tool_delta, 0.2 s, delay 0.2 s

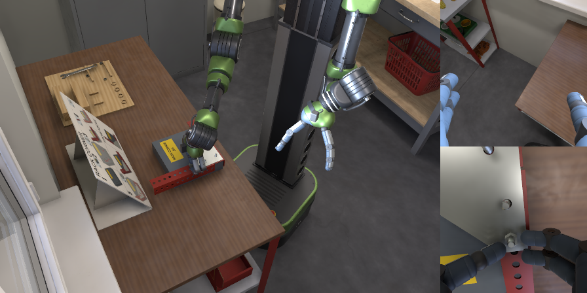R -44 1166 948, 1 100 -1, 46 -1 -89, 15, tips 0 -17 129, 12 16 131, -12 15 130. L 271 862 752, -27 77 -58, -85 11 52, 126, tips 0 75 145, 12 -74 147, -12 -74 147. Base. Camera 1229, 3 74 67, 100 -4 0

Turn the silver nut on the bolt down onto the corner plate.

R503503499502501383492t500504500i500495500m500496500 L500500500 B500500500
